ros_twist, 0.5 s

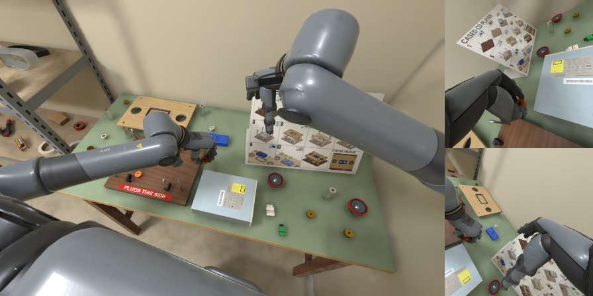R 486 57 1168, 0 -1 -100, 86 51 -1, 96, tips 17 -13 122, 29 106 123, 6 107 125, -18 107 121. L 454 209 926, 0 0 -100, -76 64 0, 15, tips 17 -30 123, 25 -61 124, 6 -61 124, -13 -42 57. Base. Camera 120 25 1492, 57 20 -80, 34 -94 0

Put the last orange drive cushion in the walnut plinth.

right_twist: {linear: {x: 0.000, y: 0.000, z: 0.000}, angular: {x: 0.00, y: 0.00, z: 0.00}}
right_gripper: {position: 0.096}
right_thumb: {thumb_x: 0.000, thumb_y: 0.000, thumb_z: 0.000}
right_index: {index_x: 0.000, index_y: 0.000, index_z: 0.000}
right_middle: {middle_x: 0.000, middle_y: 0.000, middle_z: 0.000}
right_ring: {ring_x: 0.000, ring_y: 0.000, ring_z: 0.000}
left_twist: {linear: {x: -0.113, y: 0.195, z: -0.044}, angular: {x: 0.00, y: 0.01, z: 0.43}}
left_gripper: {position: 0.000}
left_thumb: {thumb_x: 0.000, thumb_y: 0.000, thumb_z: 0.000}
left_index: {index_x: 0.000, index_y: 0.000, index_z: 0.000}
left_middle: {middle_x: 0.000, middle_y: 0.000, middle_z: 0.000}
left_ring: {ring_x: 0.000, ring_y: 0.000, ring_z: 0.000}
cmd_vel: {linear: {x: 0.000, y: 0.000}, angular: {z: 0.000}}
